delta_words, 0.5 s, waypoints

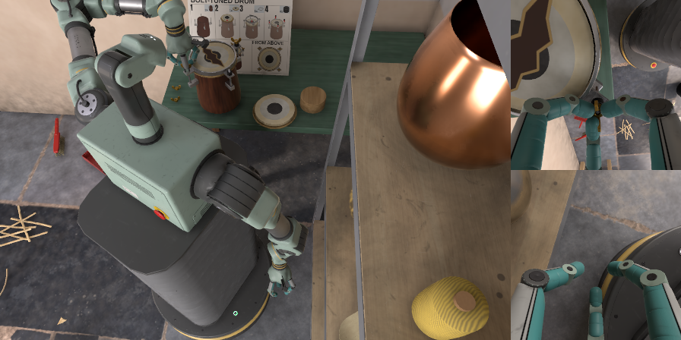R 36 1506 352, 1 91 -42, -94 15 30, 36, tips 0 -26 146, 22 13 147, -22 13 147. L -279 849 958, 0 100 0, 28 0 -96, 10, tips 0 15 130, 12 -4 129, -8 -9 129. Base. Camera 1839, -4 85 53, 100 4 0

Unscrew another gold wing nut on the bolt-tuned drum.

R right 0 open 1t500500501i500500500m500500500 L left 2 down 1 near 2 ccw 70 close 10t500492496i489503494m504512496 B500500500
